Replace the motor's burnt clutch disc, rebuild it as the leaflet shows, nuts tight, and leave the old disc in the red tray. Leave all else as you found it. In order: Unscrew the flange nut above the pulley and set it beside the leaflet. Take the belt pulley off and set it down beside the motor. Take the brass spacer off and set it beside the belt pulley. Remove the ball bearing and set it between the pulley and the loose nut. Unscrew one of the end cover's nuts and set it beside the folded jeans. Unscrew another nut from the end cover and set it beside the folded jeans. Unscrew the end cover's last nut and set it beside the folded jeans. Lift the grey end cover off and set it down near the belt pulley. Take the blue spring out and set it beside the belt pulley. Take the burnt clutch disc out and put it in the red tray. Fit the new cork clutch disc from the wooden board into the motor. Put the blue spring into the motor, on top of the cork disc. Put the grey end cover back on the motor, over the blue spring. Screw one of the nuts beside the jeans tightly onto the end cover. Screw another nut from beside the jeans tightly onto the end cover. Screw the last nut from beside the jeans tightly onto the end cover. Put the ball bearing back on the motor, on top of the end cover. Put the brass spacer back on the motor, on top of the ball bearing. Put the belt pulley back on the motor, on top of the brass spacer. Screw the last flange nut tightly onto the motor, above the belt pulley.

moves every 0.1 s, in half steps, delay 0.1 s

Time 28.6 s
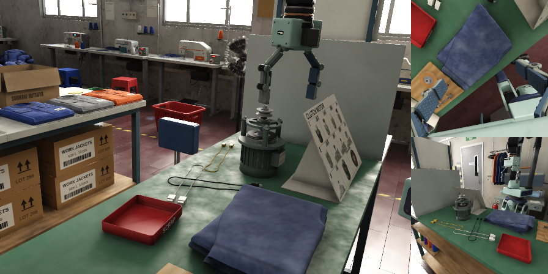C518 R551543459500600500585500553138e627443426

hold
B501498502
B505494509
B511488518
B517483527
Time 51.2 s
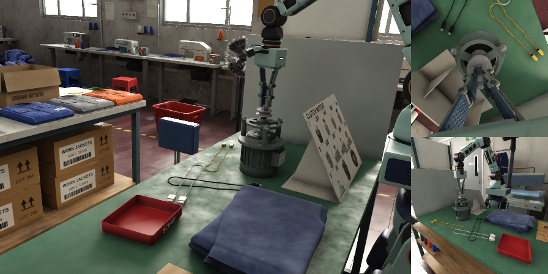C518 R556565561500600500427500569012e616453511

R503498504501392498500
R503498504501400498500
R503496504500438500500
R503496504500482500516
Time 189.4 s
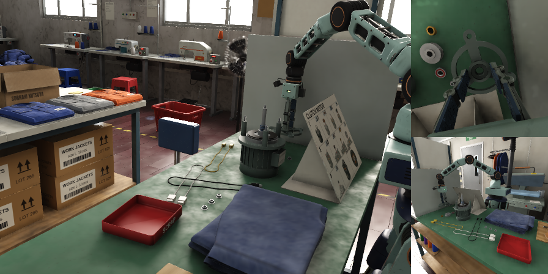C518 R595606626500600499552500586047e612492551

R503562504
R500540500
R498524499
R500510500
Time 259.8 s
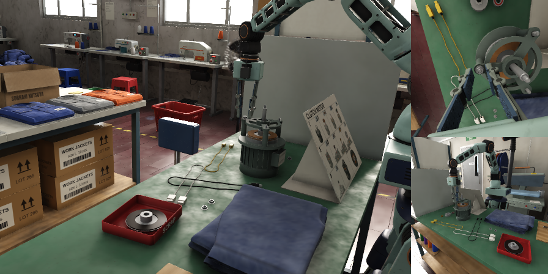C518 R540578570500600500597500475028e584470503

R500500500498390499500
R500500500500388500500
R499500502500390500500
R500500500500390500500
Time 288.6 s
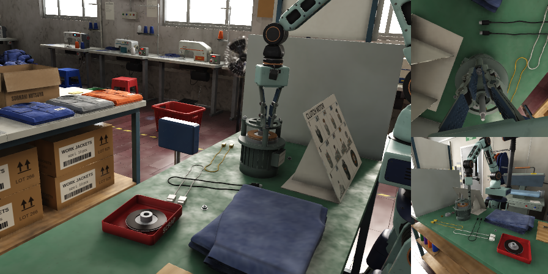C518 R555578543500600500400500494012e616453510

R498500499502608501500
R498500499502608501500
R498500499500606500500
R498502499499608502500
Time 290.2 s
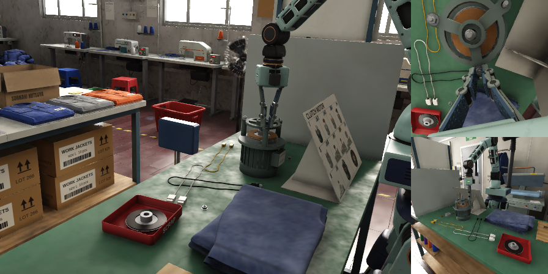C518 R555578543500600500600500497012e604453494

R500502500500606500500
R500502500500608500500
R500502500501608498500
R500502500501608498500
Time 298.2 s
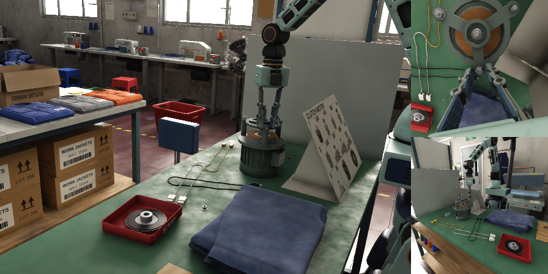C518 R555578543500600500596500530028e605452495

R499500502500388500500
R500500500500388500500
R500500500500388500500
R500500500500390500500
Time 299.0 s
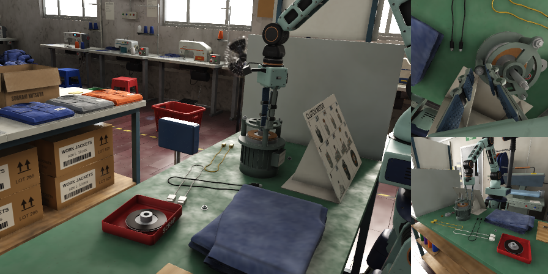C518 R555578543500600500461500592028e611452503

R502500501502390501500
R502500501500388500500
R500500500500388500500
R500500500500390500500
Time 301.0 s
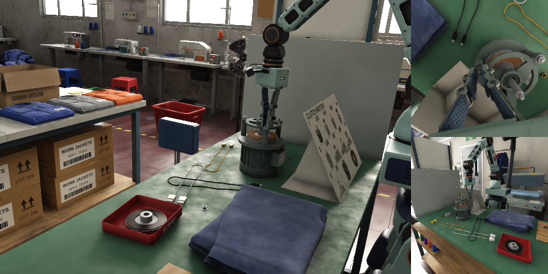C518 R556578543500600500453500588012e612452505

R496500498500602500500
R496500500501602503500
R496500500502604501500
R496500500500604500500
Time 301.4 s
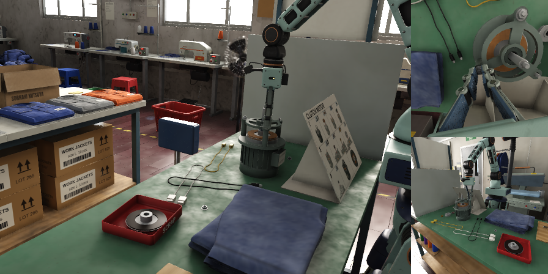C518 R556578543500600500528500596012e609452501

R497500501499602502500
R497500501501602503500e484502477
R497500501502604501500
R497500501500604500500
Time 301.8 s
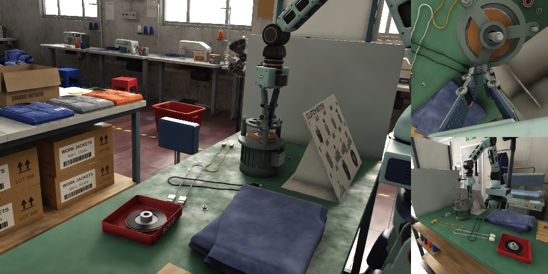C518 R556578543500600500587500549012e606452497

R497500501500602500500
R497502501500598500500
R499512502500576500500
R499524502500554500500
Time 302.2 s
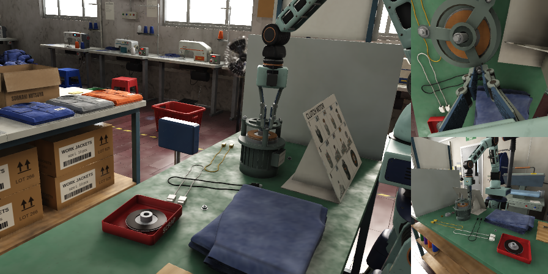C518 R555578543500600500598500478012e603453493

R499536502500542500500
R499546502501540498500
R500548500501540498500
R500548500499538497500
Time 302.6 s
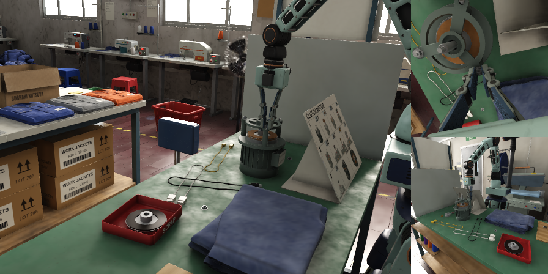C518 R555579543499600501586501449012e600454491

R500548500498524499500
R500548500498510499500
hold
hold
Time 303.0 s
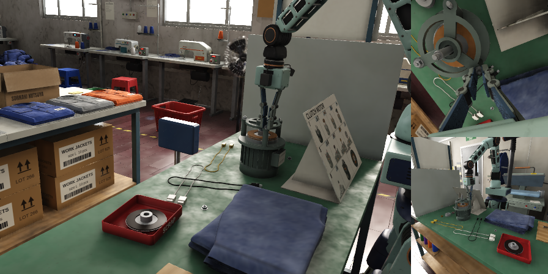C518 R555579543499600501579501438012e600454490

R500524500499502497500
R500504500499504497500
R500500500498516499500
R500500500500526500500
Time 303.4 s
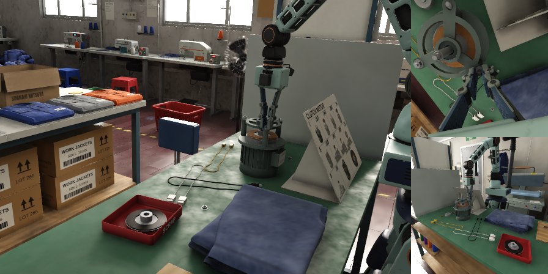C518 R555579543500600500577500437013e601454490

R500500500500520500500
hold
hold
R500500500500502500510
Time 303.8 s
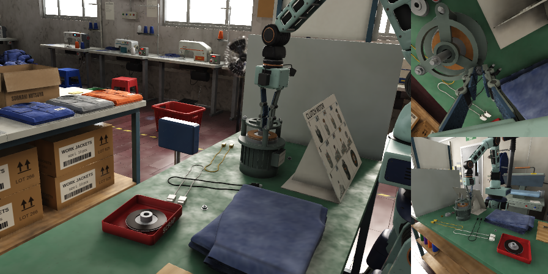C518 R555579543500600500570500429013e600454489

hold
hold
hold
R500496500
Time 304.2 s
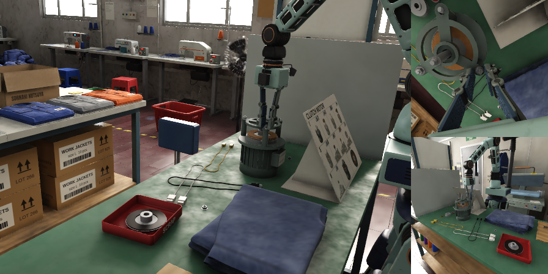C518 R555579543500600500570500428023e600454489

R499472497500498500500
R495448496500494500500
R489456486500482500500
R480480477500468500500
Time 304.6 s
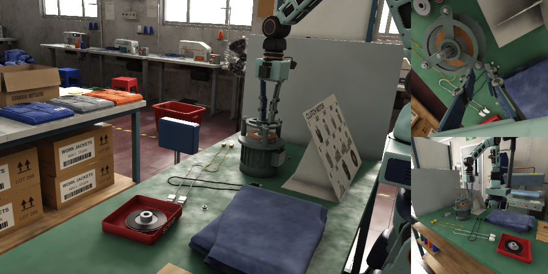C518 R555571542500600500572501431023e603452488

R474498472501462498500
R474502472500462500500
R475502473500462500500
R477502474500462500500
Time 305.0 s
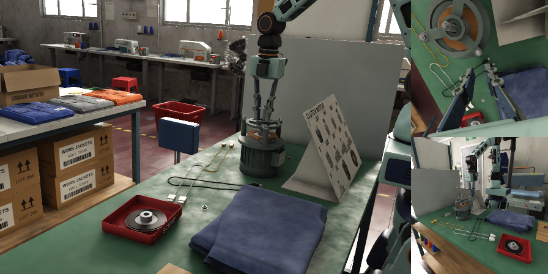C518 R549570536500600500588500453023e604451486

R475506473500462500500
R475508473500462500500
R477510474498462499500
R479512474498464499500
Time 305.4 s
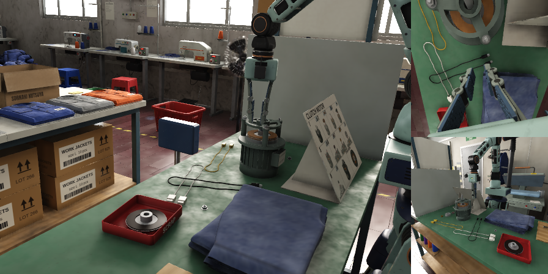C518 R544572530500600501598500481023e603452486

R478516476499462502500
R478518476499462502500
R479520474500462500500
R476520475500462500500
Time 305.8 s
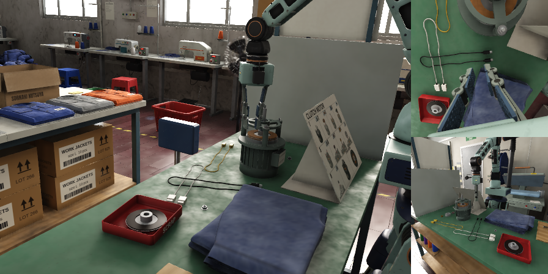C518 R539575525500600500600500509023e600453486

R478520476500462500500
R480520477500464500500
R479520474499462502500
R479520474499462502500
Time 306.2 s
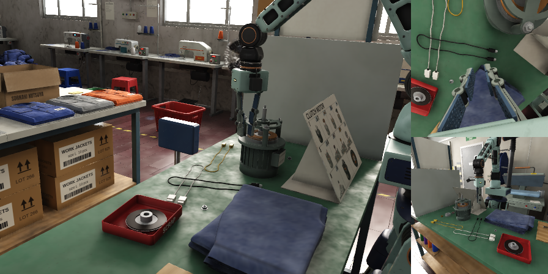C518 R535579519501600500593499537023e597455486

R480520477500464500500
R478520476500464500500
R478518476500462500500
R478520476500462500500
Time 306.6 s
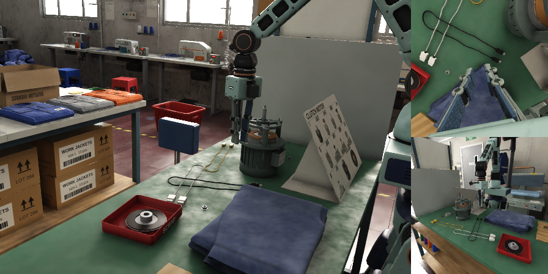C518 R530584514500600500579500561023e593458487

R478520476499462502500
R479520474499462502500
R480520477500462500500
R478520476500462500500
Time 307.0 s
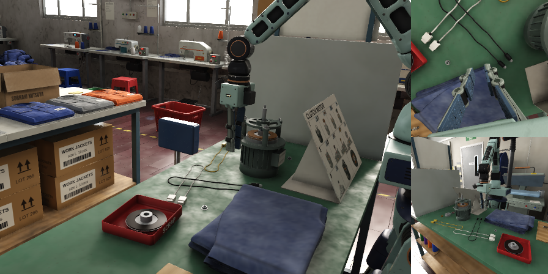C518 R525588509500600500558500581023e590460488

R479520474500462500500
R478518476499464502500
R478520476499464502500
R478520476500462500500
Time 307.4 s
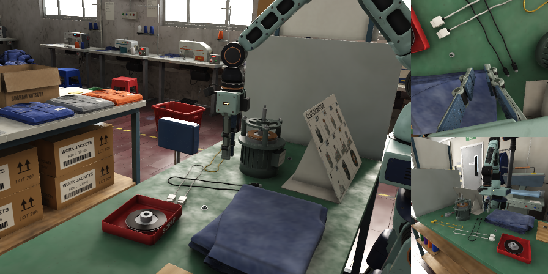C518 R521592504500600500533500594023e586464488

R478520476500462500500
R478520476500462500500
R480520477499462502500
R481520475499462502500
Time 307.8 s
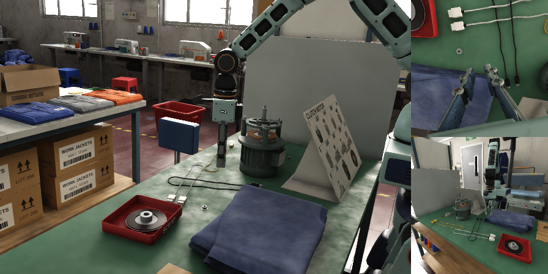C518 R516597498501600500505500600023e581468489

R478520476500462500500
R478520476500462500500
R479520474500462500500
R478518476501462503500
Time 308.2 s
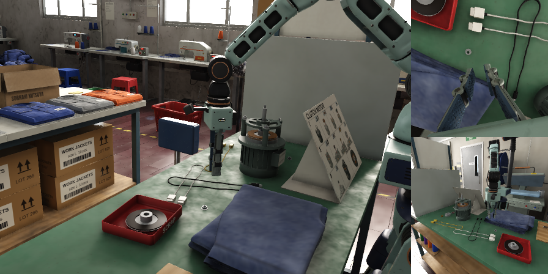C518 R511601493501600500476500597023e578472489

R478520476499462502500
R480522477500464500500
R484524483500464500500
R485526484500462500500
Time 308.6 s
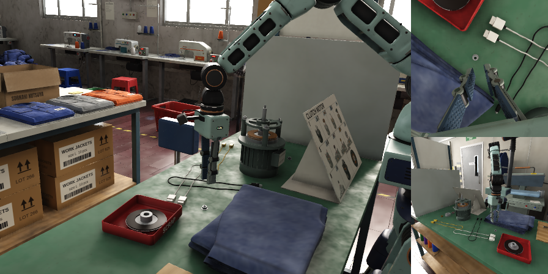C518 R507606488500600500450500587023e574477490

R489530490499462502500
R493534492499462502500
R497534496500462500500
R499534497500464500500
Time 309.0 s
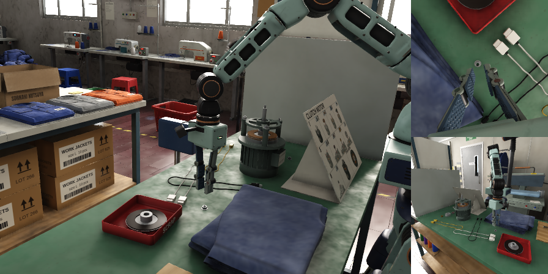C518 R505613486500600500427500569023e570482491

R500530500500470500500
R500522500500478500500
R500512500501488503500
hold
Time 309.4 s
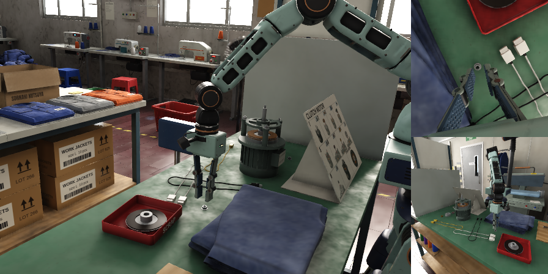C518 R505618486501600500415501553023e568487493

R502500501500500500500
hold
hold
R504518497
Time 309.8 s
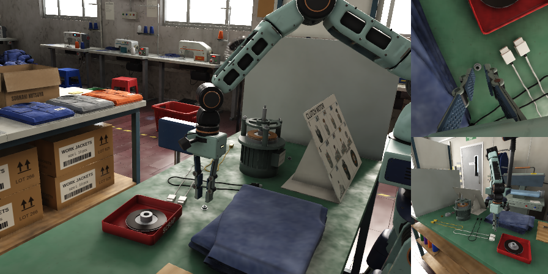C518 R505618486500600500415500552023e568487493

R504536495
R504536497500498500500
R500522500
R500510500
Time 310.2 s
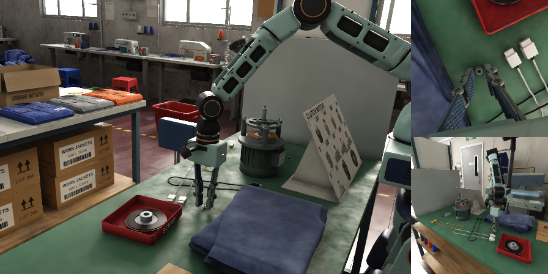C518 R506625485500600500414500551023e566490493

hold
R500500500
R500500500500500500477
hold
R500500500
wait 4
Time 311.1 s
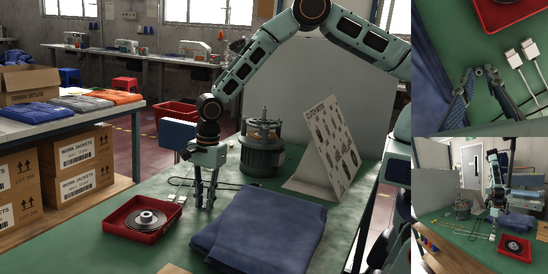C518 R506625485500600500414500551023e565491493

hold
hold
hold
hold
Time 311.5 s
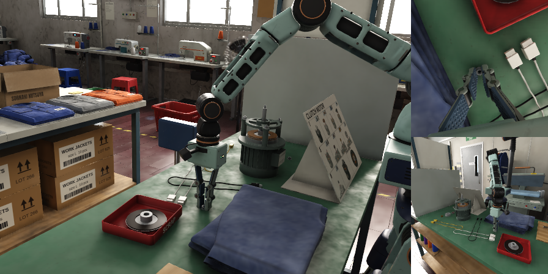C518 R506625485500600500414500551012e565491493

hold
R500468500
R501434503
R506412510
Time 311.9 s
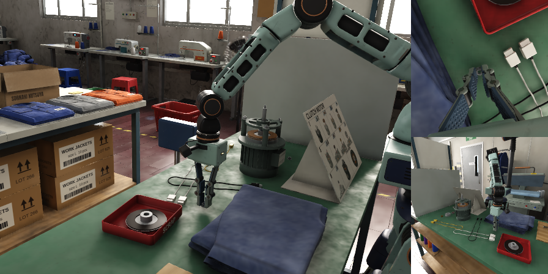C518 R505621485500600500414500551012e566489493

R517410519500498500500
R534420541501496498500
R547434560
R553442570499498497500
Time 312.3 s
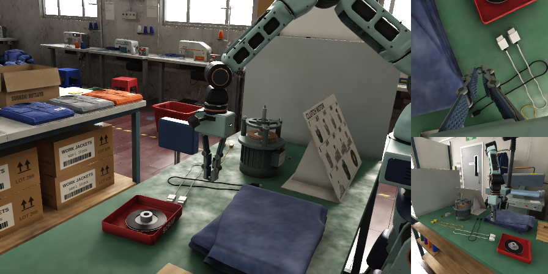C518 R511603492499600501413499550012e576476496

R555442571
R555444571499496497500
R555444571
R555444571501496498500
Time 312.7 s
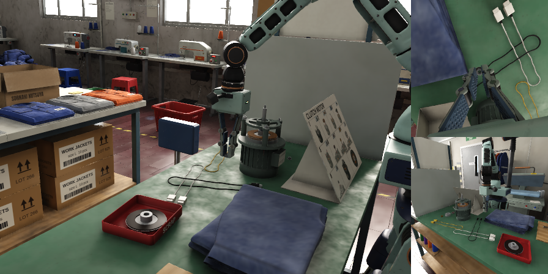C518 R523590507500600500412500548012e589465502

R557442572
R555442571501498498500
R555444571498498499500
R555444571499496497500
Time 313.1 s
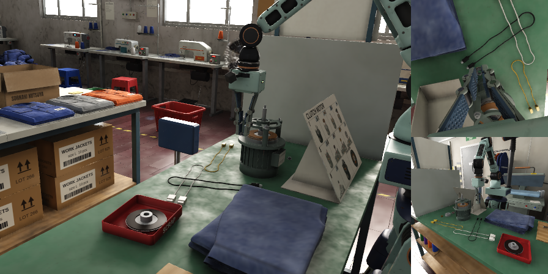C518 R535577522500600500411499546012e603457505

R553444570
R553444570501498498500
R555446571
R557450574500498500500
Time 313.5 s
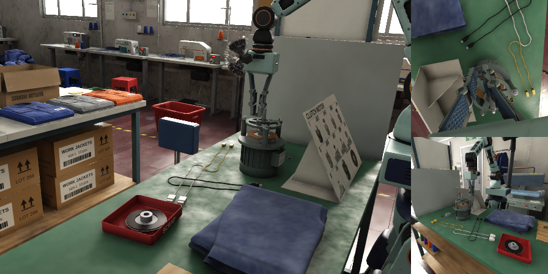C518 R546565538500600500410500544012e615451506

R558460577500496500500
R563472581501496498500
R565484582
R563496581501498498500
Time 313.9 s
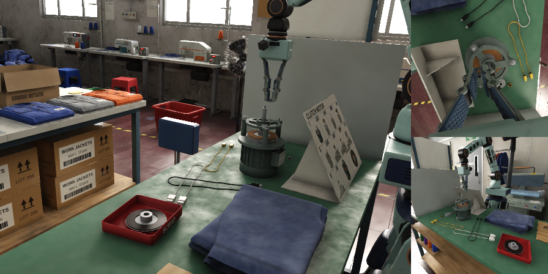C518 R560557555500600500409500542012e623449506

R561508580501496498500
R545542559
R523574531500498500500
R508578511502498501500
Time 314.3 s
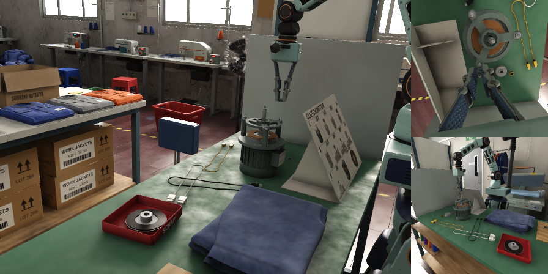C518 R571563569500600499408501540012e625451512

R501560503502498501500
R501532498
hold
hold
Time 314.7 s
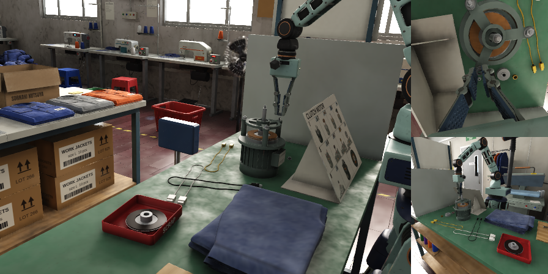C518 R572574570500600500408500539012e623454518

hold
hold
R497504501
R499508502
R499510502
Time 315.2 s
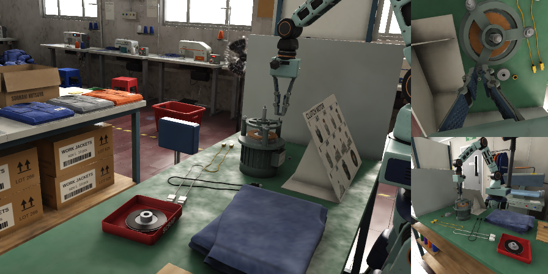C518 R571574570500600500408500539012e623454518

R500510500
R500510500
R500510500
R500510500
